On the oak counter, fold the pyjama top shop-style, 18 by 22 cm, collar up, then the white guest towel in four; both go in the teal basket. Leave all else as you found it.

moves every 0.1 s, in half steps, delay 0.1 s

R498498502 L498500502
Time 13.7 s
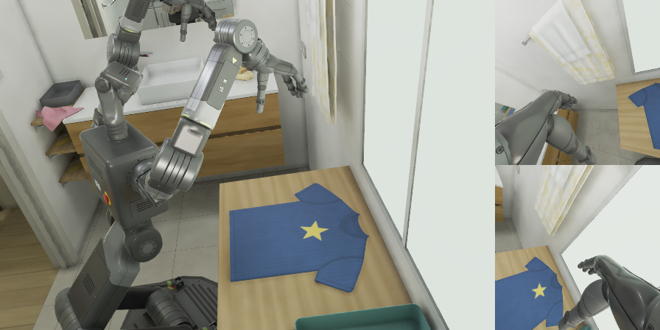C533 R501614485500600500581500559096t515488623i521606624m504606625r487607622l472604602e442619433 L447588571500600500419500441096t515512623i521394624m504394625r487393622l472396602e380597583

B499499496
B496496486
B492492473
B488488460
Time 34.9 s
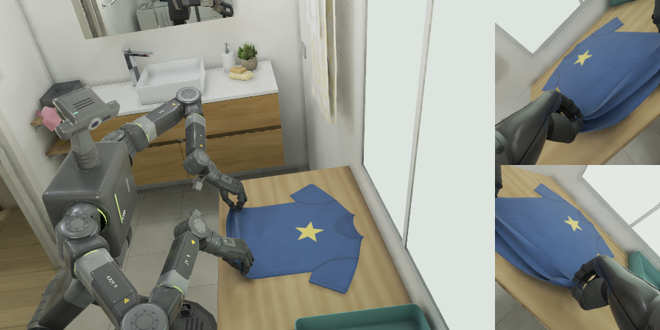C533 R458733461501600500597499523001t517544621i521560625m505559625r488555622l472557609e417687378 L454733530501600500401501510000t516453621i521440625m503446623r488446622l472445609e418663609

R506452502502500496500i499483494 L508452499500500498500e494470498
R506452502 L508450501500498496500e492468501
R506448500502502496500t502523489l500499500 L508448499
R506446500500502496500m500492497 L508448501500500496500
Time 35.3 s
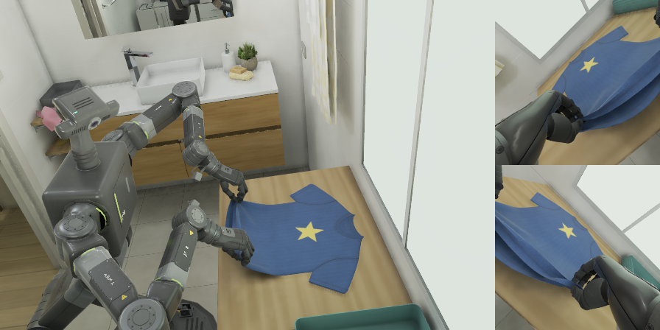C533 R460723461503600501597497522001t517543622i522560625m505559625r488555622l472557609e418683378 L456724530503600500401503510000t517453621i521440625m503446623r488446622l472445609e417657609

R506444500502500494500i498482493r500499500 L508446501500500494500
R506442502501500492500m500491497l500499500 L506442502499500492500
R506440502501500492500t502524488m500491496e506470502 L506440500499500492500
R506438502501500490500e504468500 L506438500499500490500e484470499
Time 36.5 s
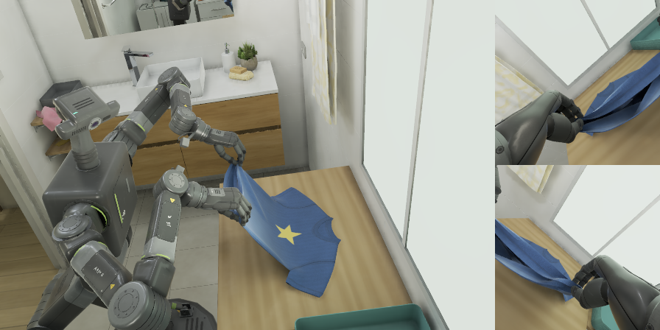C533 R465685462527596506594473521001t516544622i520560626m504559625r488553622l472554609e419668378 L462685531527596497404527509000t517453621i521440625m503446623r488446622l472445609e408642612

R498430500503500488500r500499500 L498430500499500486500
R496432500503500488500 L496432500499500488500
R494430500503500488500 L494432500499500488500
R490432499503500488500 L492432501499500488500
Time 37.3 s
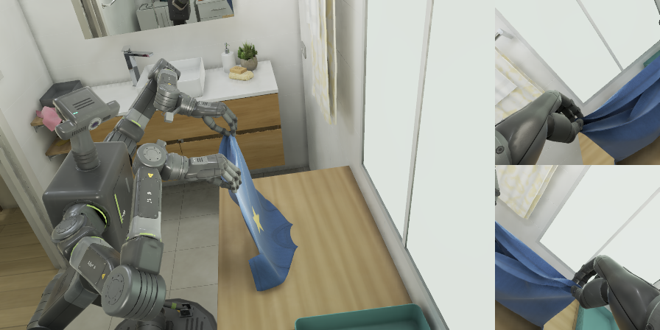C533 R464657462543590509588456520000t517544622i521560626m504559626r488552622l472554609e419656379 L461657530543590496410543509000t517452621i521440625m503446623r488446622l472445609e400633612

R482438499501500492500 L482438499499500490500
R480440500501500492500 L480440500499500490500
R480444500501500492500 L480442500499500492500
R480446498501500492500 L480446500499500492500
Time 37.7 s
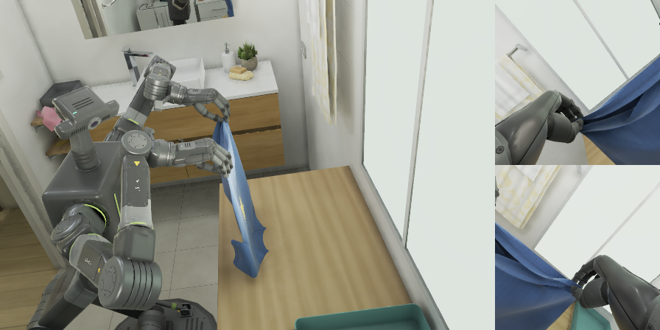C533 R460644462548587511585451519000t517544622i521560626m504559626r488552622l472554609e419651380 L457645530549587495413549508000t517452621i521440625m503446623r488446622l472445609e397630612

R480448498501500492500e492474501 L482448497499500492500
R480450500502500494500e490472503 L480452498500500494500e484480495
R480454500502500494500 L480454500500500494500e482480495
R482456499502500494500 L482456499500500494500
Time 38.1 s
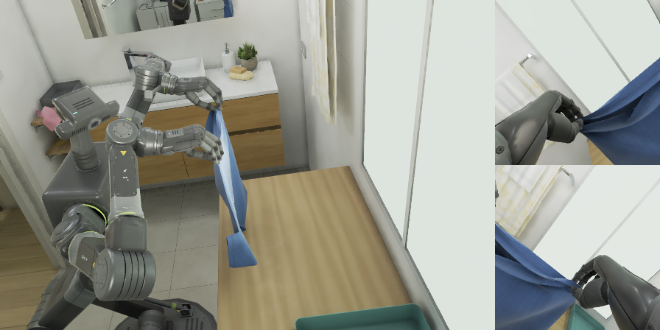C533 R457634461552584512582446519000t517544622i521560626m504559626r488552622l472554609e418645381 L454634530553585495416553508000t517452621i521440625m503446623r488446622l472445609e394626611

R482460499502500494500 L484460499500500494500
R486464499 L486464499500500496500
R490476499 L490476499
R496490500500500498500
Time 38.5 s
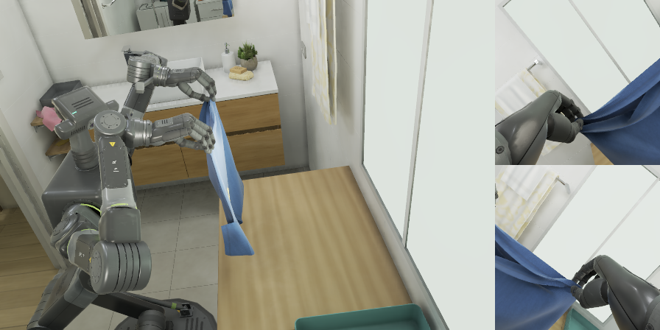C533 R453626461555583512580443518000t517544622i521560626m504559626r488552622l472554609e417640383 L451626530556583495418556508000t517452621i521440625m503446623r488446622l472445609e392623610

hold
hold
hold
hold
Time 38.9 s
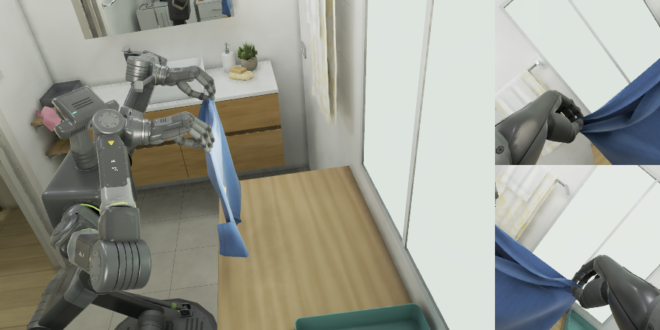C533 R453626461556582512580443518000t517544622i521560626m504559626r488552622l472554609e417640383 L450626530556583495418556508000t517452621i521440625m503446623r488446622l472445609e392623610

hold
hold
hold
hold
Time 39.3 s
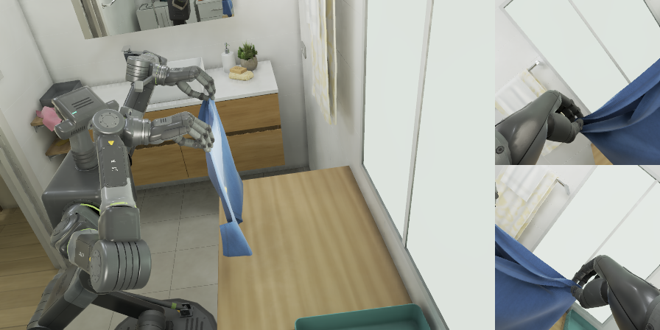C533 R453626461556582512580443518000t517544622i521560626m504559626r488552622l472554609e417640383 L450626530556583495418556508000t517452621i521440625m503446623r488446622l472445609e392623610

hold
hold
hold
hold
hold
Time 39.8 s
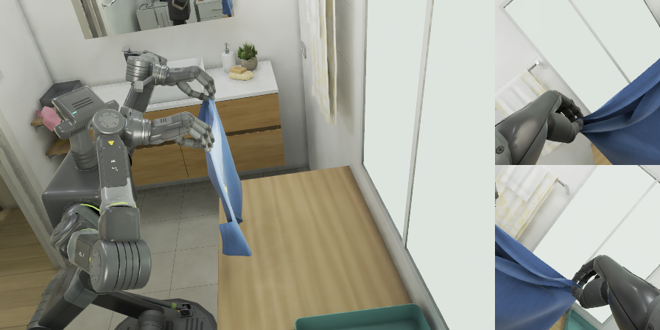C533 R453626461556582512580443518000t517544622i521560626m504559626r488552622l472554609e417640383 L450626530556583495418556508000t517452621i521440625m503446623r488446622l472445609e392623610

hold
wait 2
R488498499500500502500 L486498499
R476498498 L476498500500500502500e500502500
R466498499500502504500 L468498499e504504500
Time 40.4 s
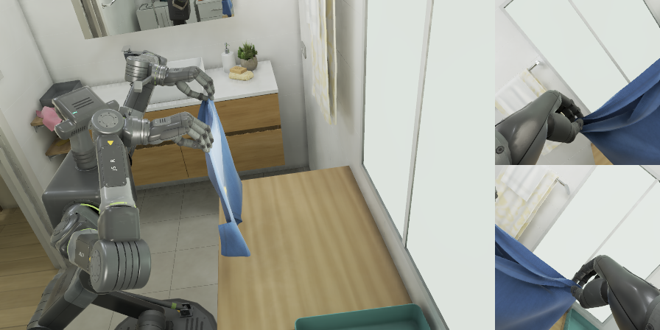C533 R452626461555583512581444518000t517544622i521560626m504559626r488552622l472554609e417640383 L449626530556583495418556508000t517452621i521440625m503446623r488446622l472445609e392623610

R466498499498502504500 L466500499500500504500e502502500
R466498499498502504500e482478495 L466498499
R466498499e471474490 L466498499500500504500
R464498497500502504500e473476490 L464498499
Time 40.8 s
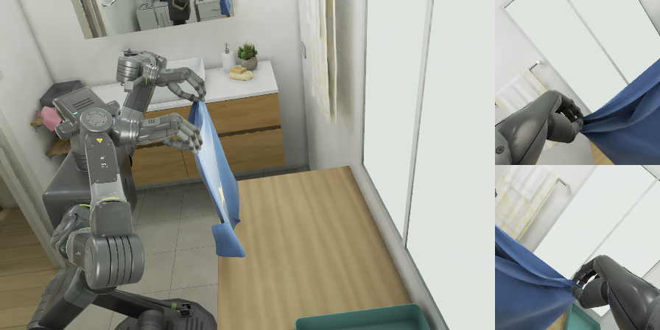C533 R445626461553584511582446517000t517544622i521560626m504559626r488552622l472554609e415637383 L442626530554584495416554508000t517452621i521440625m503446623r488446622l472445609e391623610

R466498497498502504500e475476494 L464498499500500504500
R468498497498502504500e473476492 L466498499
R470498498498502504500e477480494 L470500498500500504500
R472500498e480484496 L472500498
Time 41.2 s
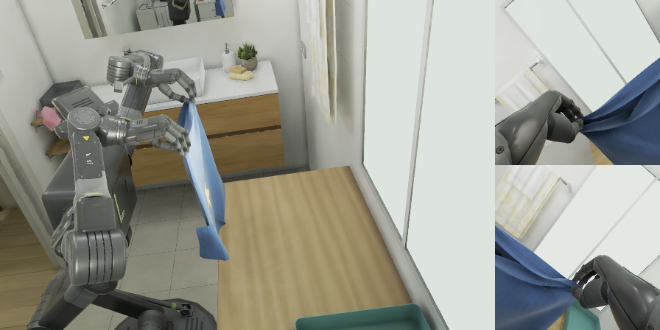C533 R438626460551585510584448516000t517544622i521560626m504559626r488552622l472554609e409631381 L435626529552585495415552508000t517452621i521440625m503446623r488446622l472445609e389621610

R476500498500500504500e482486495 L474500500500500504500e504498496
R480498500e482486495 L480498500e510500495
R484500499500500502500e484488497 L484500499e510502495
R490504499e490496497 L490504499
